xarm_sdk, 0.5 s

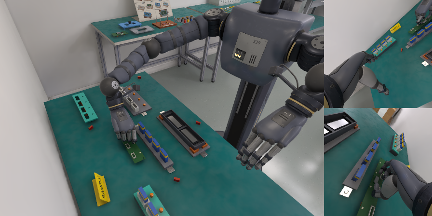R 652 -136 25, 0 0 -100, 18 98 0, 20, tips 16 23 106, 17 71 108, 6 44 74, -10 40 66, -22 39 60. L 504 276 225, 0 0 -100, -97 22 0, 96, tips 15 12 123, 21 -106 124, 4 -106 125, -13 -107 122, -28 -104 102. Base. Camera 919 356 646, -51 -57 -64, -75 66 1
right.set_servo_cartesian([652.3, -136.4, 25.5, -179.8, -0.1, 169.9])
right.set_gripper_position(173)
right.move_thumb(16.2, 22.9, 106.4)
right.move_index(16.7, 71.4, 107.8)
right.move_middle(6.1, 43.6, 74.3)
right.move_ring(-10.1, 40.1, 66.2)
right.move_little(-21.7, 38.6, 59.6)
left.set_servo_cartesian([504.5, 275.7, 225.2, -179.9, 0.2, -102.9])
left.set_gripper_position(850)
left.move_thumb(15.1, 12.0, 123.1)
left.move_index(21.1, -105.7, 124.2)
left.move_middle(4.0, -106.2, 125.3)
left.move_ring(-12.5, -106.9, 121.5)
left.move_little(-28.1, -104.4, 102.2)
base.move(0.0, 0.0, 0.0)

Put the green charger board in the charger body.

right.set_servo_cartesian([652.9, -136.3, 13.5, -179.7, -0.1, 169.9])
right.move_thumb(16.2, 23.3, 106.3)
right.move_index(16.4, 71.2, 107.9)
right.move_middle(6.3, 43.7, 73.9)
right.move_ring(-10.0, 40.1, 65.7)
right.move_little(-21.5, 38.6, 59.6)
left.set_servo_cartesian([504.6, 275.8, 225.1, -179.9, 0.2, -102.9])
base.move(0.1, 0.0, 0.0)
